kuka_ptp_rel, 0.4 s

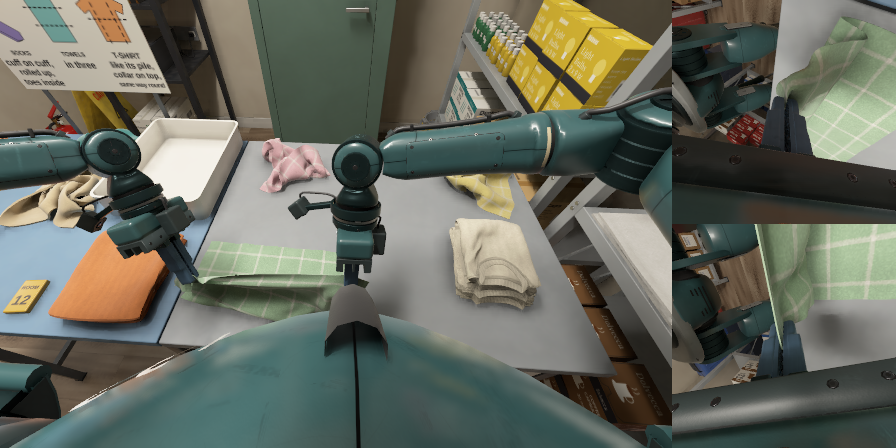R joints 89 17 -102 103 112 -80 -9, 301 -9 940, -43 1 -90, 90 1 -43, 2. L joints 102 68 -121 111 120 -78 -57, 314 264 940, -42 -33 -84, 90 -8 -42, 2. Torso joints 429. Base. Head 3 51. Camera 105 4 1351, 63 3 -78, 5 -100 0

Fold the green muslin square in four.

R: PTP_REL {A1 2.25, A2 0.09, A3 -0.50, A4 4.33, A5 -0.58, A6 1.60, A7 3.97}
R: GRIP(0.5)
L: PTP_REL {A1 3.37, A2 3.46, A3 -1.67, A4 4.84, A5 -1.72, A6 0.91, A7 2.20}
L: GRIP(1.4)
SET_torso({t1 -2.3})
